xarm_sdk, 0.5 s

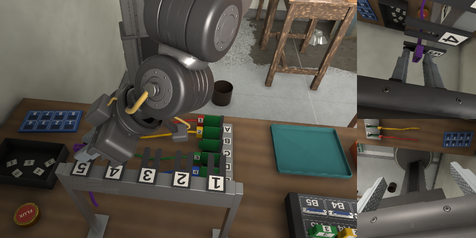R 299 -111 506, 0 0 -100, 0 -100 0, 110. L 591 -180 298, -24 -66 -71, 94 -33 0, 24. Camera 881 -91 660, -65 14 -74, 21 98 0
right.set_servo_cartesian([299.2, -111.2, 506.2, -180.0, 0.1, -0.1])
right.set_gripper_position(850)
left.set_servo_cartesian([590.6, -180.4, 298.0, -179.9, 44.8, 70.6])
left.set_gripper_position(185)

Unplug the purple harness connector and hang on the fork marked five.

right.set_servo_cartesian([299.3, -111.2, 506.1, -180.0, 0.1, -0.1])
left.set_servo_cartesian([593.5, -151.0, 324.7, -179.2, 45.0, 71.5])
